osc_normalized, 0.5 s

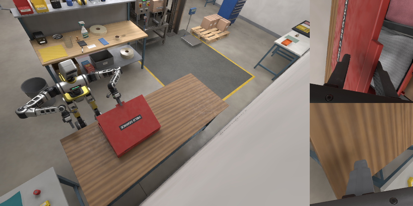R 458 -198 146, 64 -1 -76, 76 -1 64, 0. L 553 278 269, 72 0 -69, -69 1 -72, 39. Base. Camera 1347 -109 1512, -39 45 -80, 62 77 13

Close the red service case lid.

[0.000, 0.000, 0.000, 0.000, 0.000, 0.000, 1.00, -0.093, 0.000, -0.245, 0.000, 0.000, 0.000, 0.30, 0.000, 0.000, 0.000]
